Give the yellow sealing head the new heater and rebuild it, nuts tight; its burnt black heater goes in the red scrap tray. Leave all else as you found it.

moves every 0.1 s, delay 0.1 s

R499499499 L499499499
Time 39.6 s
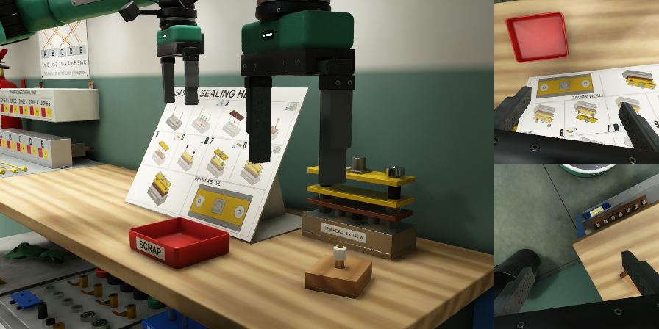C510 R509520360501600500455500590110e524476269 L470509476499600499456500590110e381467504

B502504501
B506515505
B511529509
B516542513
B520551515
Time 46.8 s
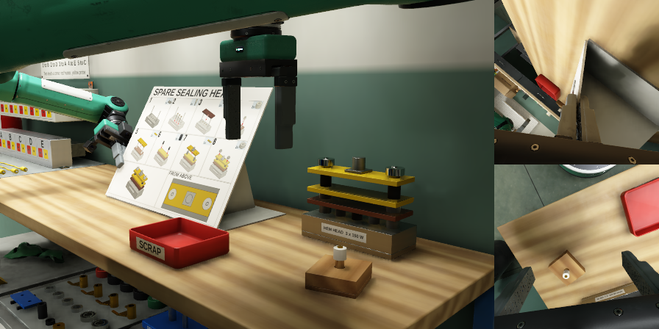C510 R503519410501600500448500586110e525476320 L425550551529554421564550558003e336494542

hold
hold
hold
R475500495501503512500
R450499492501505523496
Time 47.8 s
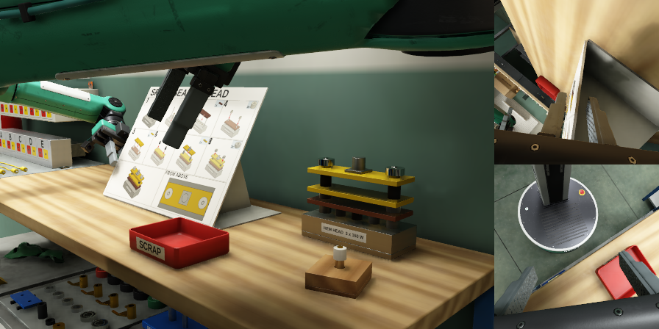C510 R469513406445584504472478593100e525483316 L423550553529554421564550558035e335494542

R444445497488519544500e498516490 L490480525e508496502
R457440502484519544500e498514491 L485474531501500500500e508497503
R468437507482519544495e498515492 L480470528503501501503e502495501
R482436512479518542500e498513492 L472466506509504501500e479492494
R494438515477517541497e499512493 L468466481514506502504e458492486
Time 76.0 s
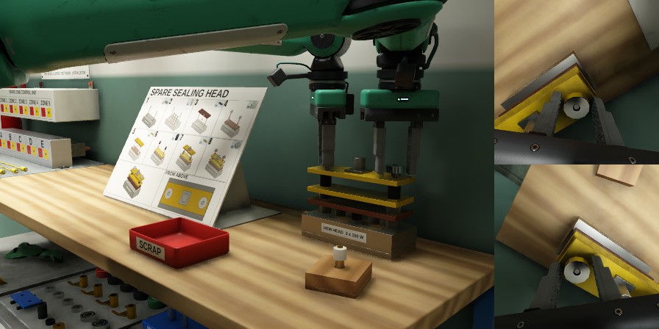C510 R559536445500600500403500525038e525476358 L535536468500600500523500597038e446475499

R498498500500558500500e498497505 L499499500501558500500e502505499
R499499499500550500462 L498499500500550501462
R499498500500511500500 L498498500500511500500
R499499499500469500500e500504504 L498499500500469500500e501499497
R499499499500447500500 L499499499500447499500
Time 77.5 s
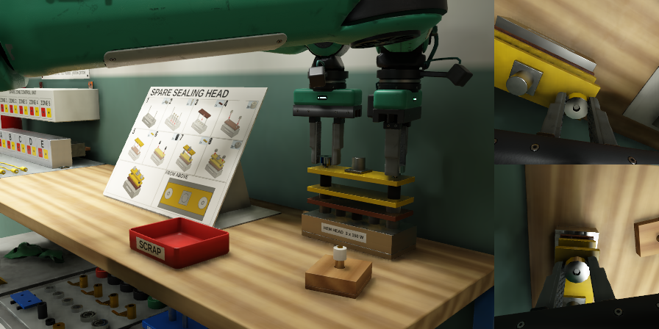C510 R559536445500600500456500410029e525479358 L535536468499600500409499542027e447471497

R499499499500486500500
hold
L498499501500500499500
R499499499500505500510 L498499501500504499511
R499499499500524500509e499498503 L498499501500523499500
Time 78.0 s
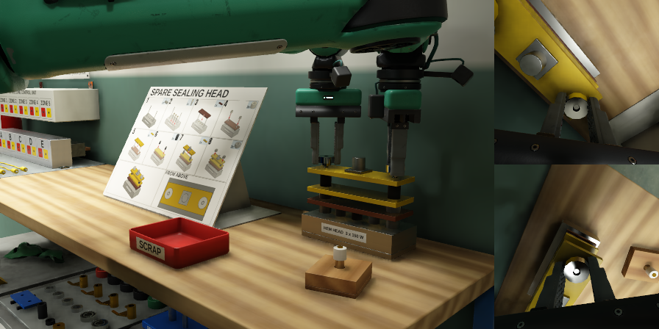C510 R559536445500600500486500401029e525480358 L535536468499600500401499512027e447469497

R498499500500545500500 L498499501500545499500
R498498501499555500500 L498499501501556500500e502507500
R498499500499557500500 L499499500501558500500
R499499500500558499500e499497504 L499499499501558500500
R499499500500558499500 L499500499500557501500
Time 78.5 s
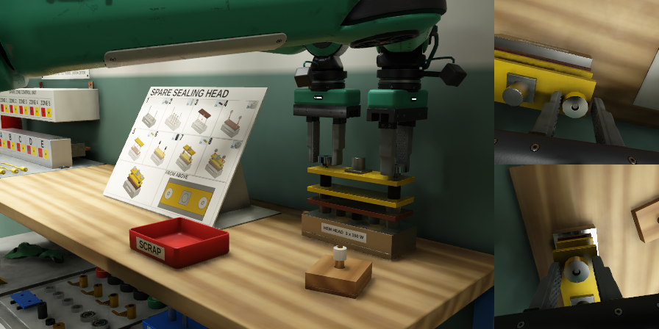C510 R559536445500600500423499436039e525478358 L535536468500600500435500576038e446471498

R498498500500558500500e499497505 L499499500500557501500e503508498
R499499500500558500500 L498499500500558501500
R499499500500557500500e499498505 L498498500501557500500
R498499499500557500500 L499499500501557500500
R498498500499558500500e498497505 L499499500500558500500e503505498
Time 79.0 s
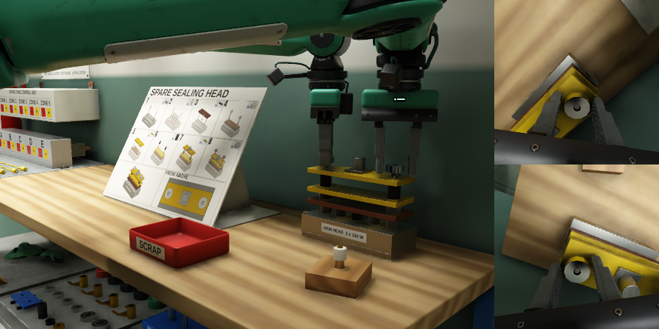C510 R559536445500600500410500544038e525476358 L535536468500600500542500591038e446475500

R499499500499558500500 L498500500500558501500
R499499500500558500500e498495504 L498499500501558500500
R499499499500550500462 L499500500501550500462
R499498500500511499500 L499498500500512500500
R498499500500469500500 L498499500500469500500e502497496
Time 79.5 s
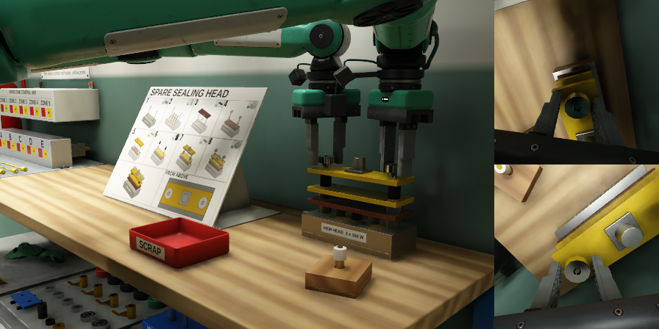C510 R559536445500600500480500598032e524473358 L535536468500600500597500523030e446477500

R498499499500447500500 L498499500500447499500
R498499499500442500500e500506502 L498499500500442499500
R498499499500441500500 L498499500499441499500
R498499499500442500500 L498499500499442499500e502498497
R499499499500442501500 L498499500500442499500
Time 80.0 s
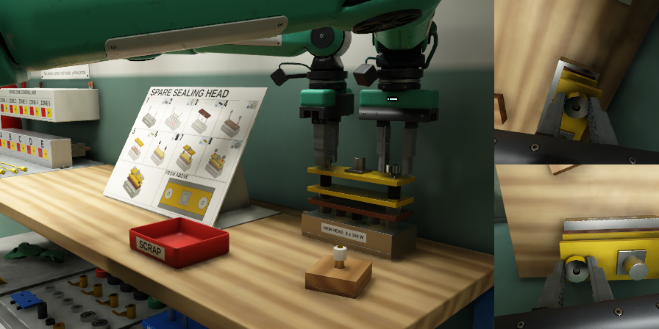C510 R559536445500600500415500553027e525475358 L535536468500600500551500586029e446475500

R499499499500442501500e500505503 L498499500500443500500e502496494
R499499499500442501500 L498499500499443499500
R499499499500443501500 L498499500500442499500
R499499499500443501500e500505503 L498499500500442500500e502495494
R499499499500442501500 L498499500499442500500
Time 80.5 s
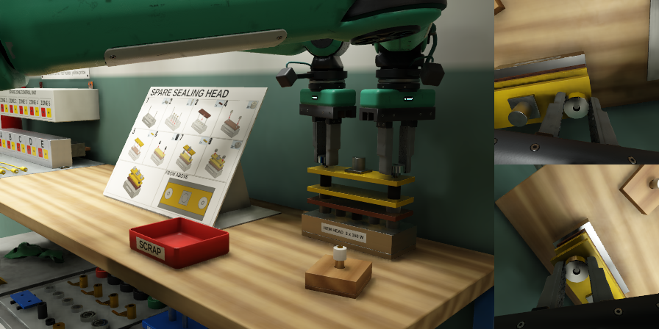C510 R559536445500600500412500453027e525478358 L535536468500600501451500587029e446473499

R499499499501442500500 L498499500499443499500
R499499499500450500511e500504503 L498499500500450499510e502498496
R499499499500489500500 L498499500500488500509
R499499500500531500500 L499498500500531500500
R499499500500553500500e499498504 L499499501500553500500e502508500
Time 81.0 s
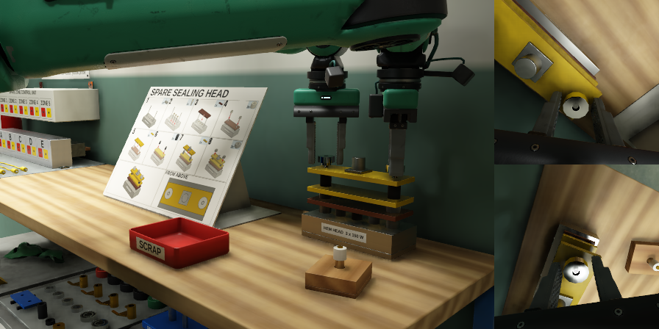C510 R559536445500600500471500404038e525479358 L535536468500600500404500527038e446470498

R498499501499557499500 L499499500500557500500
R498498500499558499500 L498499499501558500500
R498499500500550500462e499498504 L498499499501550501462e503508498
R499499500500512500500 L499499500500512501500
R499498500500469500500 L499499500500469500500e501498496
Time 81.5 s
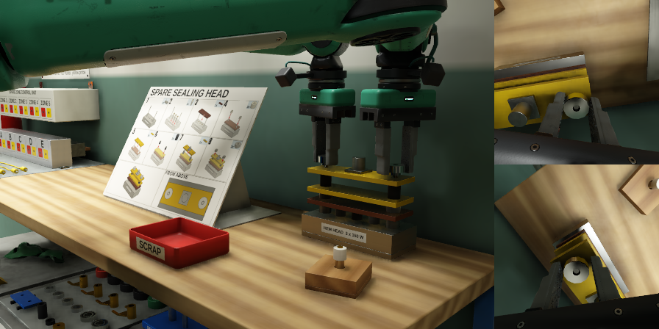C510 R559536445500600500405500470028e525478358 L535536468500600500468500595029e446473499

R498498500500447500500 L499498500500447499500
R499497499501442500500e500504503 L498497500500442499500e503494495
R499497500501442500500 L498497501499442499500
R498496500500446500500 L499496501500446499500e501494495
R498497500500466500500 L498497501500466499500
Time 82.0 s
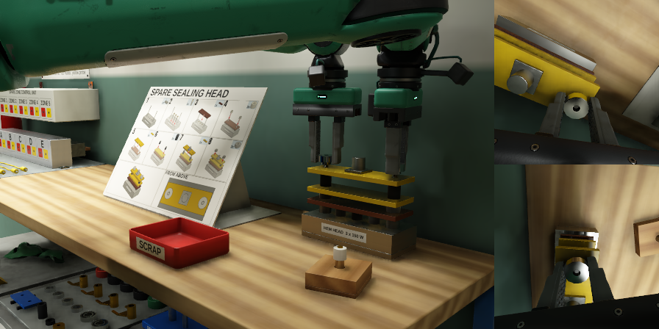C510 R559535445500600500457500410027e525479357 L535535468500600500409500541029e446470498

L498497501500487500500
R499499499500498500500 L498499501500498500500
hold
hold
R499484500 L498484501
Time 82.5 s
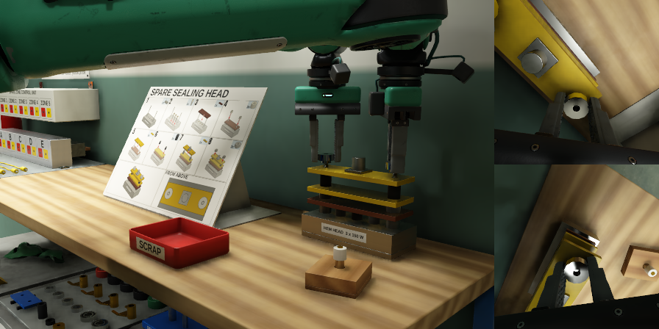C510 R559535445500600500486500401027e525479357 L535535468500600500401500512029e446469497

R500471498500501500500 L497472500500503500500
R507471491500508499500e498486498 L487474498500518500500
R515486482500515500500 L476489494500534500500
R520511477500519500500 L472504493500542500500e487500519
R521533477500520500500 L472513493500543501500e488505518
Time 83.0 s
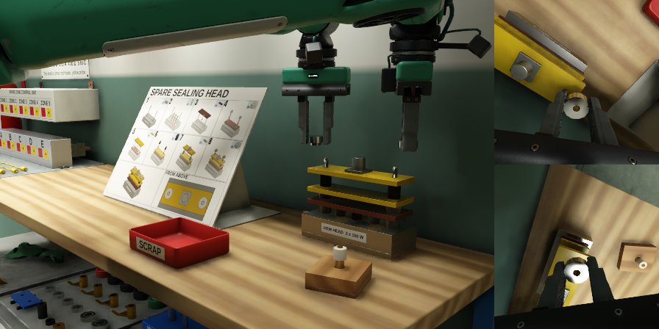C510 R563526440500600500472500404027e525475355 L529527467501600500410500543029e443465501

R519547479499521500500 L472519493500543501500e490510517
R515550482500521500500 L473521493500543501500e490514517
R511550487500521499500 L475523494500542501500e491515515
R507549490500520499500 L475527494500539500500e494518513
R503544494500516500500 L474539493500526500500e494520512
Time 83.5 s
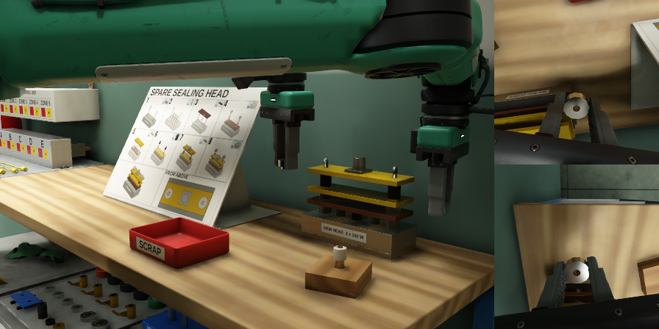C510 R572551430500600500438500422027e527485349 L516538464500600500466500594029e436469511

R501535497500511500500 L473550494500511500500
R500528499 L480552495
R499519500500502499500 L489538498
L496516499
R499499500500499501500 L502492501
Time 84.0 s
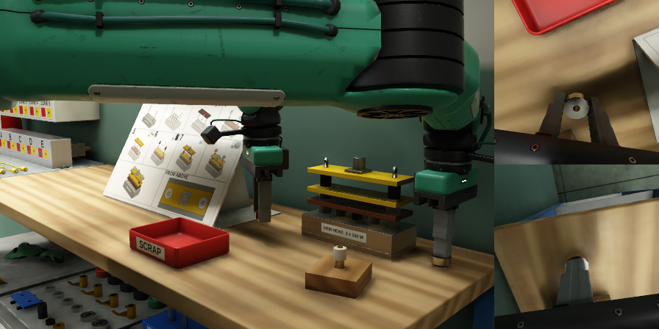C510 R573565429500600500427501431000e527494350 L506560461500600500482500598029e434480516

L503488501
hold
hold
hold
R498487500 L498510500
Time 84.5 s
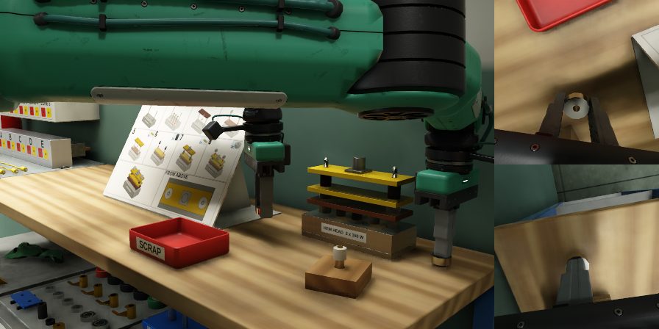C510 R573565429499600500428500431000e527494350 L507557462500600500482500598029e434479516

R498474500500500500535 L497521499
R496460503502500502500 L496526499
R492453507504500504540e500482501 L497522499e504512497
R484450515506500505540e499482505 L497514499e504508498
R476451524506500506539e498482510 L498504499500501500521e501502498
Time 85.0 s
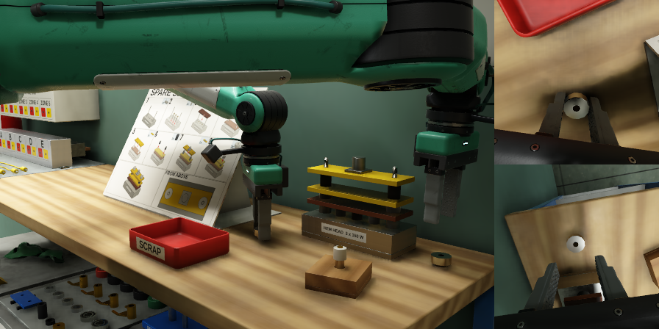C510 R571548431496600504428500431056e527488348 L506568461500600500482500598029e435484515

R468457532506500506500
R463465537506501506500 L499497501
R461477539506500506500 L500486501
R463489536506500506500e497502521 L500474500500499500490
R473504525504500504500e498507516 L499461500
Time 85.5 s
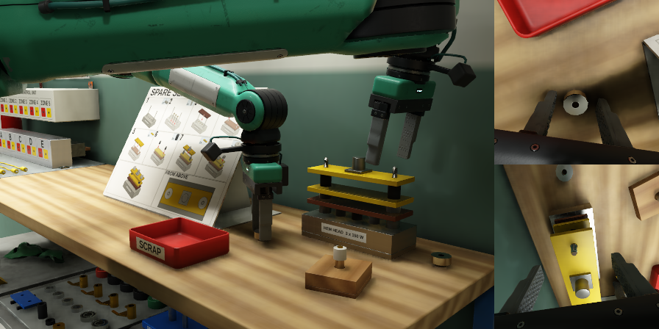C510 R554530449485598515428500431085e526481354 L506565462500600500482500598050e435483515

R486515512503500502500e500510509 L499453499
R494513504 L500454499
R498505500 L500461499
L498477500
hold
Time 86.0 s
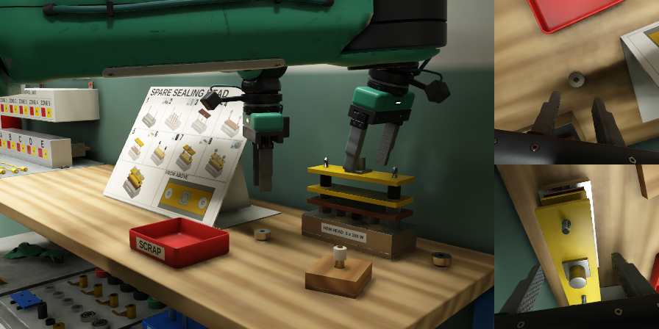C510 R549535454483597519428500431085e526484357 L506544461500600500482500598040e432472516

hold
R499499500
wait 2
R498498499 L499499499
L499499498
hold
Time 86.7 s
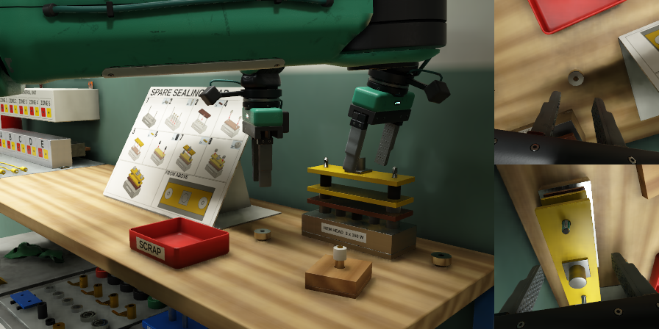C510 R549535454482597519428500431085e526484357 L506543461500600500482500598040e432471516

hold
hold
R499512500500500500491
R500526501500500500490
R500533501
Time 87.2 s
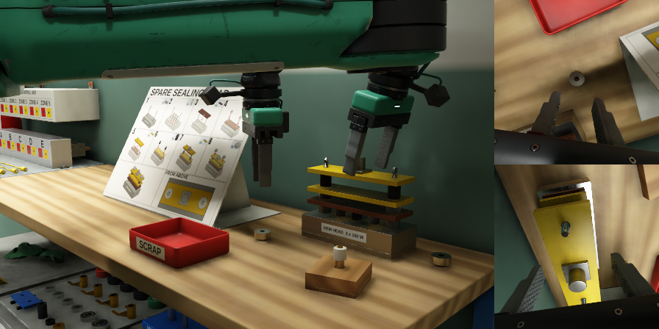C510 R549538454482597519428500431075e526485357 L506543461500600500482500598040e432471516

R500530500
R499527499e499513504 Le501503499
R499524499
R499514500
L499498500
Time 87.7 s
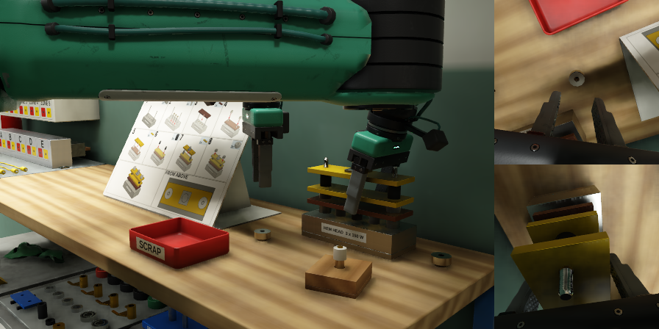C510 R550554455482597519428500431075e526493357 L506543461500600500482500598040e432472516

hold
R499499499500500500460
R499499499500500500460
R499499499500500500460
R499499499500500500490
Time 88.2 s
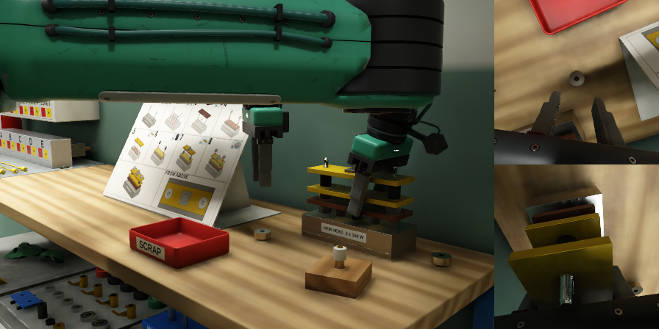C510 R550554455482597519428500431056e526493357 L506543461500600500482500598040e432472516

R499499500500500500490
R499499500500500500490
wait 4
R499491499
R499482500
R499472500
R498467500
R498465500e499483504
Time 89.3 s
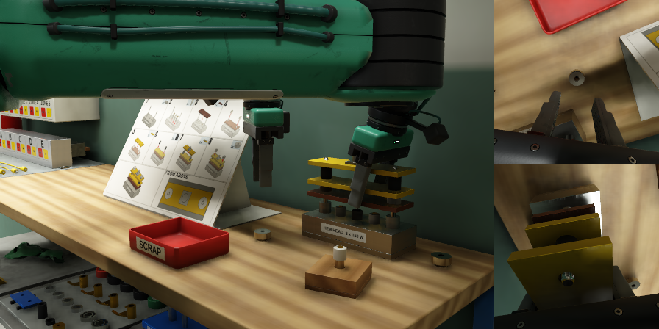C510 R550549455482597518428500431056e526491357 L506543461500600500482500598040e432472516

R499466500
R499466500
R499467498
R500470487
R500473475
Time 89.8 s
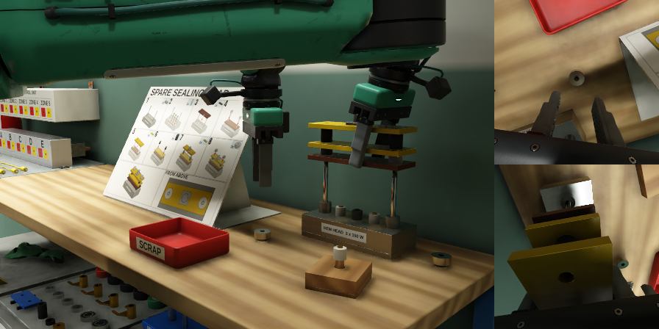C510 R550532455482597518428500431056e526483357 L506543461500600500482500598040e432472516

R495481465e504492468
R489489460e503494460
R483494459
R479496461
R476497463
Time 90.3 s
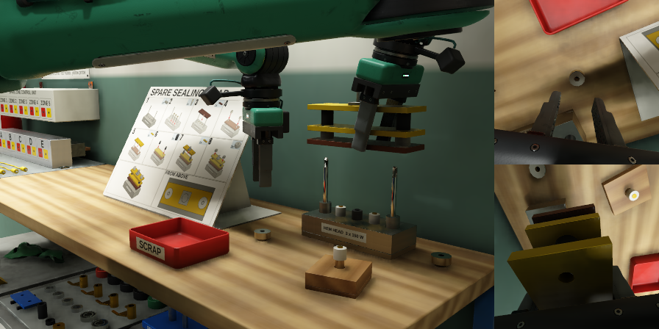C510 R546525437483597519428501431056e527479338 L506543461500600500482500598040e432472516

R475497464 L500497500500502499500
R473498464e496501465 L506485499500510499500
R471499465e494499465 L516472498500520500497
R470499466e493501467 L532467496500529500500
R469499467e492503468 L547471494501534500500
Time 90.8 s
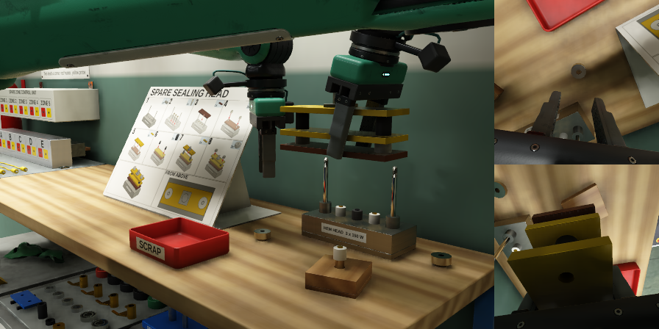C510 R531525417483597519428501431056e524480313 L511536460500600500502500600037e436469512

R468499469e491502469 L556478493501536500500
R467499470e490501470 L558487493501537500500
R465499472 L557496494501536500500
R463498474 L551504495501532499500
R461499477 L531515496501522499500
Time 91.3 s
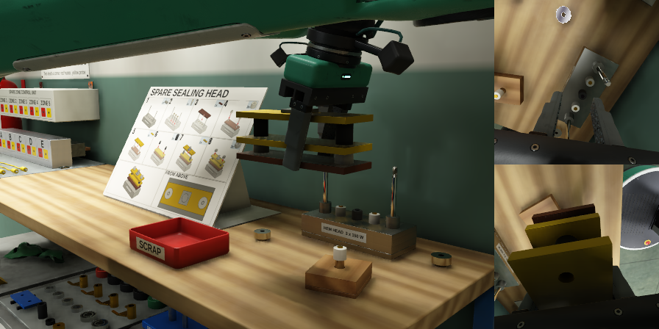C510 R517525402483597519428501431056e519480300 L538528457499600500557501582037e451473491

R460499481 L512520499501511499500
R461498492 L502515502501504499500
R465498500e500495503
R478498503e502496505 L499500500500500499500e501499496
hold
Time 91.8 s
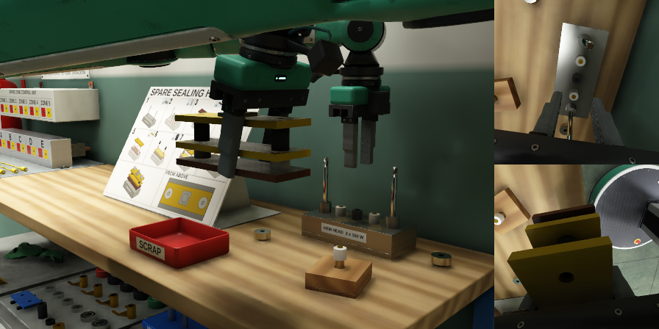C510 R498526395483597519428501431056e516480293 L547535455500600500573500568037e456479481

hold
hold
hold
hold
R498498501 L497498501
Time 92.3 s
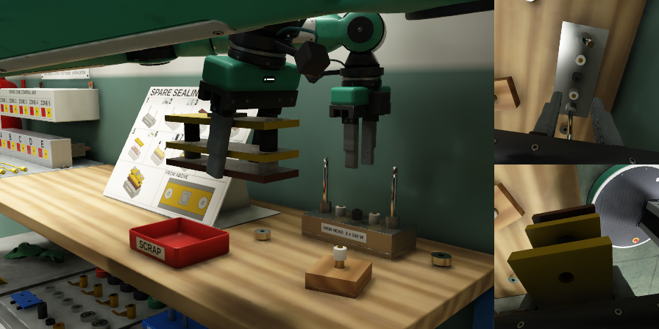C510 R496526395482597519428500431056e516480293 L547535455500600500573500568037e456478481

R498498502 L497498502
hold
hold
hold
L498516500
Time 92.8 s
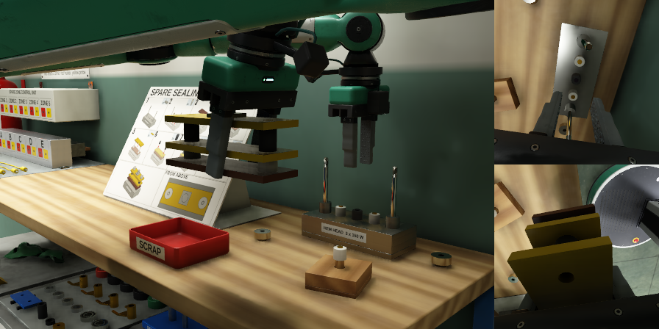C510 R496526396482597519428500431056e517480294 L547535456500600500573500569037e456478482

L498534500
L497543500
L498540501
L498533500e504519494
L498525500e503514494
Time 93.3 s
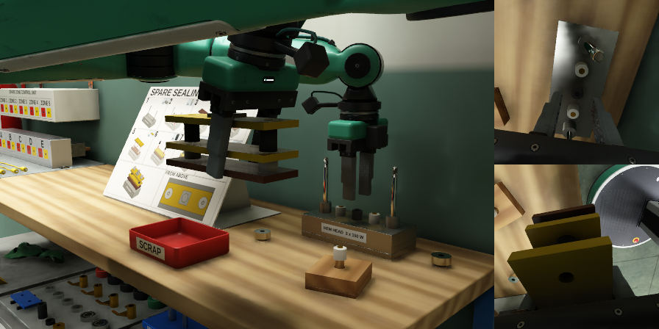C510 R496526396482597519428500431056e517480294 L546551456500600500573500569037e456487482

L498513500
L498504500500501500500
hold
L498499500500500500463
hold
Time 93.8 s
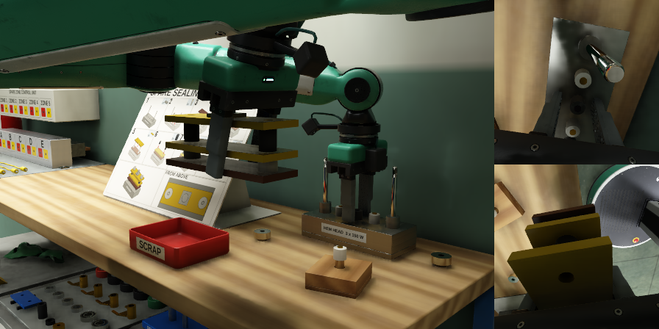C510 R496526396482597519428500431056e517480294 L547558456500600500573500568037e457491481

hold
hold
hold
hold
L498484500
L498470500
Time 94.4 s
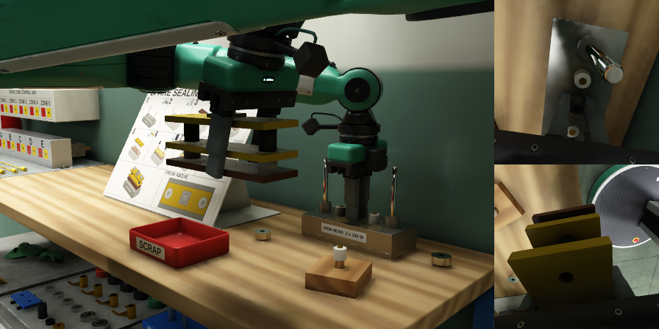C510 R496526396482597519428500431056e517480294 L547558456500600500573500568016e457491481

L498460500
L496459500
L486457498e492474511
L472459496e485472525
L455468494499500500500e476474539
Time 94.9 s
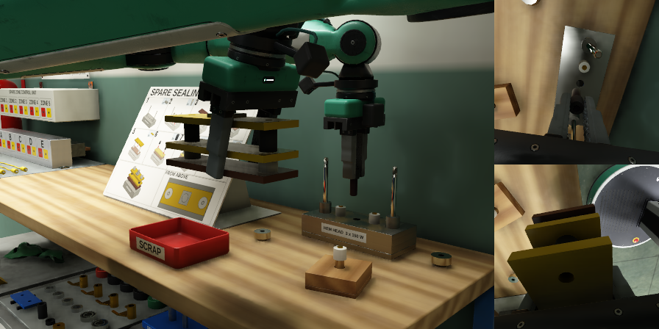C510 R496526396482597519428500431056e517480294 L543538455500600501573499568016e455481484

L441480492e471481545
L434492491e469488544
L433500489e469492539
L433507489e472496533
L434510489e473498529
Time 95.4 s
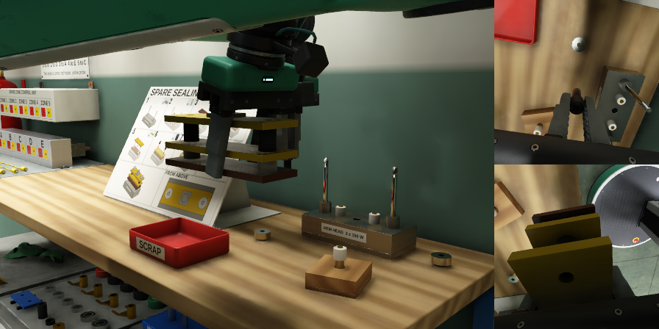C510 R496526396482597519428500431056e517480294 L513531451501600500573499568016e440470507

L434513490499500501500e474502527
L435516490e476503524
L437520490e479505520
L442523491e483508516
L457525493e490512511
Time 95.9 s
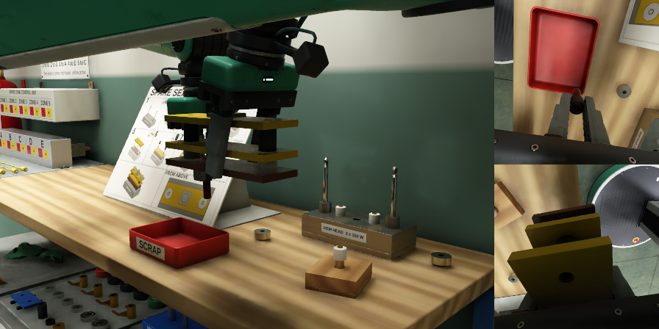C510 R496526396482597519428500431056e516480294 L477541446501600500573499568016e425470522

L475524496e496513507
L489516498e499510504
L496506499e501504500
hold
hold
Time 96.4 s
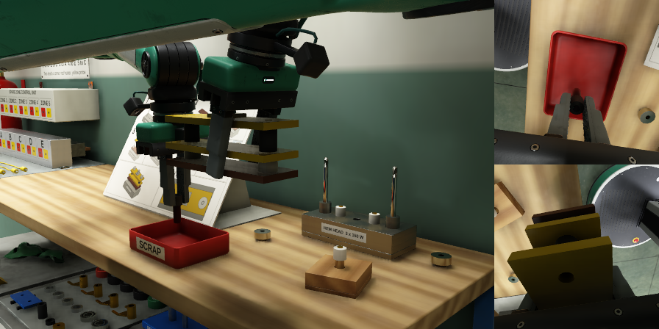C510 R496526396482597519428500431056e516480294 L471548445500600500573500568016e424474523

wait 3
L500500500
hold
L499499500
hold
hold
L498512500
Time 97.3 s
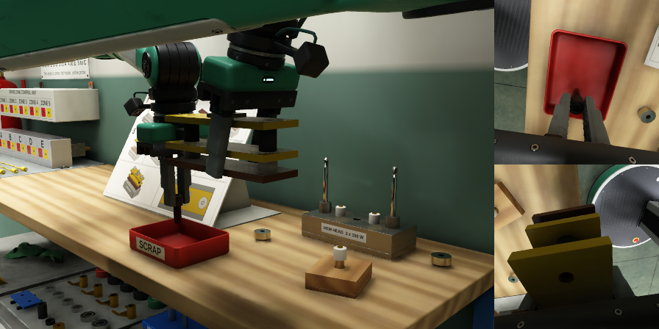C510 R496526396482597519428500431056e516480294 L471548445500600500573500568016e424474523

L498524500
L499529500
L499525501
L498515500
hold
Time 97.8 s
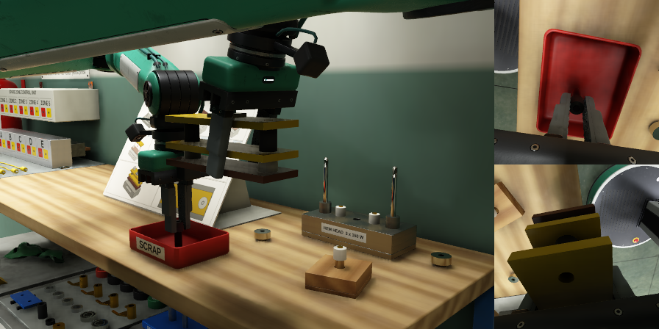C510 R496526396482597519428500431056e516480294 L472560445500600500573500568016e426480523

hold
hold
L499500501499500500524
hold
hold
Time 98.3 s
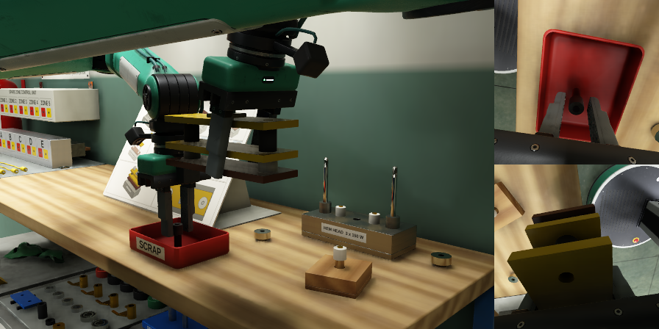C510 R496526396482597519428500431056e516480294 L472560445500600500573500568039e426481523

hold
L498497500
L499488500
L502479499e500486498
L515474492
L530474483500500500497
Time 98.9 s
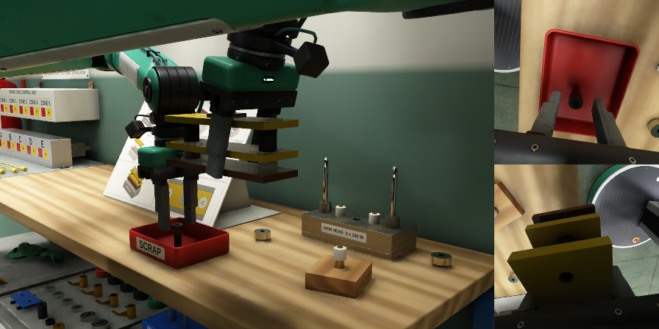C510 R496526396482597519428500431056e516480294 L472556445500600500573500568040e426479523

L544477475
L553481471501500500497
L556485470e536497459
L557488470500500499500e535499455
L557490470e533503453
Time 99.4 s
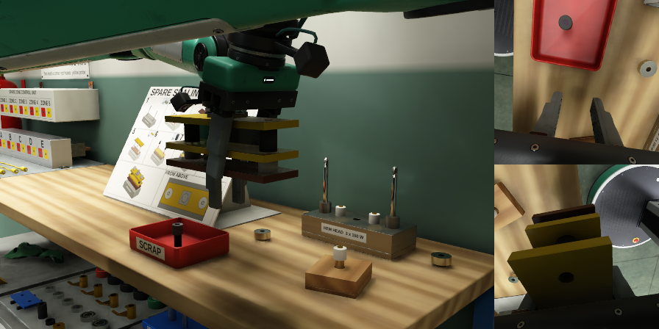C510 R496526396482597518428500431056e517480294 L495545432499600500573501568036e441475507

L557492469e532505448
L556495469
L553500471501500498500
L539509479
L523515488
